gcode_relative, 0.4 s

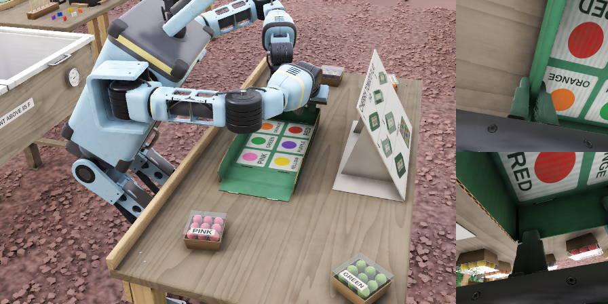R 561 112 872, 7 59 -80, -99 11 0, 0. L 448 137 841, 0 0 -100, -10 -100 0, 9. Base. Camera 644 -1392 1636, -21 82 -53, 97 22 -4

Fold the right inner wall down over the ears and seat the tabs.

T1 G91 G1 X0.0 Y0.0 Z-9.2
T2 G91 G1 X0.1 Y0.0 Z-0.3 A0.2 B-0.1 C0.1 S20.1
